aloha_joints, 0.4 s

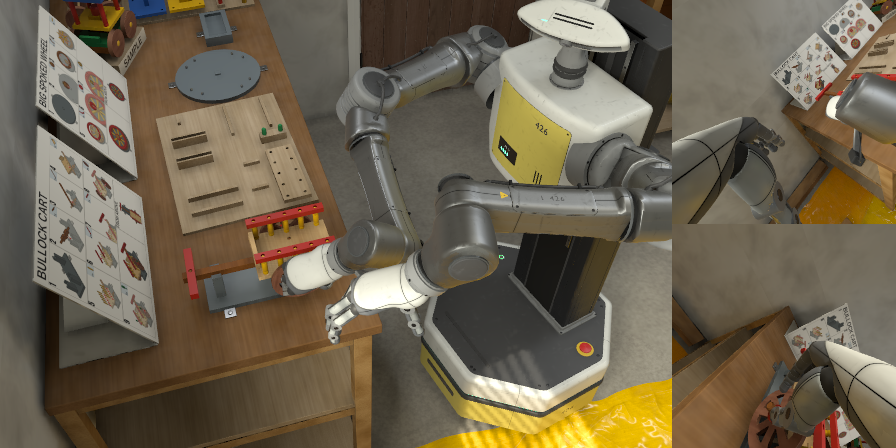R joints 108 10 -92 68 73 -101 79, 703 76 110, -11 -49 -87, 98 -22 0, 12, tips 15 30 134, 17 70 135, 7 47 80, -11 43 71. L joints -52 146 69 78 128 -59 -4, 689 322 292, 0 0 -100, -86 52 0, 104, tips 9 10 133, 25 -112 135, 7 -113 135, -11 -113 131. Torso joints 542. Base. Camera 996 826 1174, -29 -60 -74, -88 47 -3
[-0.912, 2.545, 1.212, 1.361, 2.234, -1.036, -0.067, 1.00, 0.009, 0.010, 0.133, 0.025, -0.112, 0.135, 0.007, -0.113, 0.135, -0.011, -0.113, 0.131, 1.888, 0.171, -1.604, 1.185, 1.279, -1.767, 1.370, 0.11, 0.015, 0.030, 0.134, 0.017, 0.070, 0.135, 0.007, 0.047, 0.080, -0.011, 0.043, 0.071, 0.542, 0.000, 0.000, 0.000]

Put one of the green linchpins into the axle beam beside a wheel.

[-0.911, 2.547, 1.212, 1.360, 2.234, -1.037, -0.066, 1.00, 0.009, 0.010, 0.133, 0.025, -0.112, 0.135, 0.007, -0.113, 0.135, -0.011, -0.113, 0.131, 1.985, 0.309, -1.531, 1.290, 1.342, -1.793, 1.361, 0.11, 0.016, 0.031, 0.134, 0.016, 0.070, 0.135, 0.006, 0.047, 0.080, -0.011, 0.043, 0.070, 0.542, 0.000, 0.000, 0.000]
